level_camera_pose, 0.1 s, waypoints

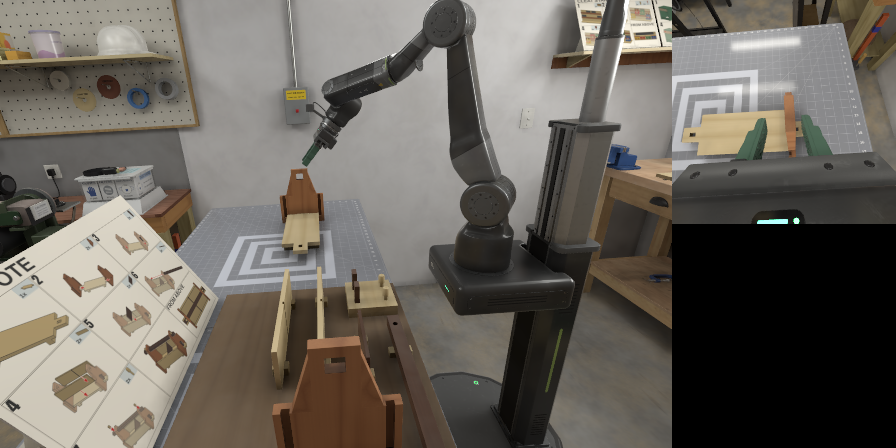R -110 234 1141, -63 77 -5, -8 0 100, 43. Base. Camera 453, -2 38 93, 100 5 0
R472559535437577495492500600043 B500500500

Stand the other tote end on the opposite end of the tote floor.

R477553522442580483473501596043
